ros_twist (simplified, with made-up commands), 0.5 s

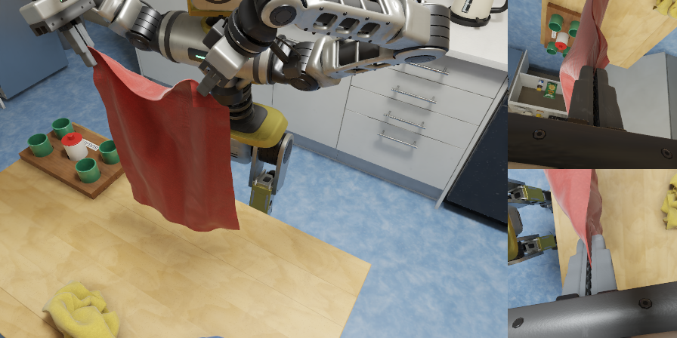R 353 -114 1303, 0 38 -93, 100 0 0, 2. L 353 130 1310, 0 -57 -82, 100 0 0, 2. Base. Camera 832 422 1691, -64 -27 -72, -40 92 1

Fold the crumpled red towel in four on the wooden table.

right_twist: {linear: {x: 0.000, y: 0.000, z: 0.000}, angular: {x: 0.00, y: 0.00, z: 0.00}}
right_gripper: {position: 0.000}
left_twist: {linear: {x: 0.000, y: 0.000, z: 0.000}, angular: {x: 0.00, y: 0.00, z: 0.00}}
left_gripper: {position: 0.000}
cmd_vel: {linear: {x: 0.000, y: 0.000}, angular: {z: 0.000}}
